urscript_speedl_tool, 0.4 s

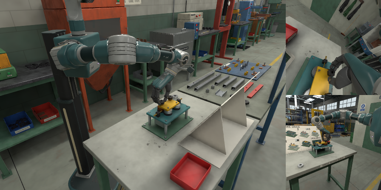R 80 424 746, -1 100 1, -87 0 -50, 23, tips 14 26 124, 24 66 126, 7 64 126, -10 43 56, -22 42 50. Base. Camera 566, -1 46 89, 100 3 0

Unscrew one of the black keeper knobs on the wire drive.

speedl(in_tool([0.001, -0.001, 0.000, 0.00, 0.01, 2.03]), a=5)
rq_move(154)
set_thumb([0.000, -0.020, 0.001])
set_index([0.000, 0.021, 0.000])
set_middle([0.000, 0.025, -0.001])
set_ring([0.000, -0.003, 0.010])
set_little([-0.001, -0.003, 0.008])
set_base([0.000, 0.000, 0.000])
